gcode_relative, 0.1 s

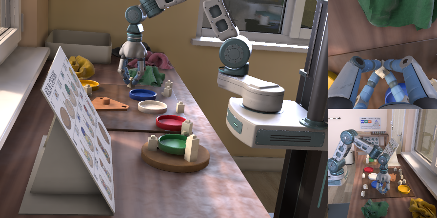R 502 -304 44, 0 0 -100, -56 83 0, 18, tips 0 -18 157, 19 0 157, 0 19 157, -19 0 157. Camera 650 1476 509, -15 -94 -31, -99 13 9

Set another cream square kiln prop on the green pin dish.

G91 G1 X-0.4 Y2.6 Z13.4 A0.0 B0.0 C0.0 S3.4
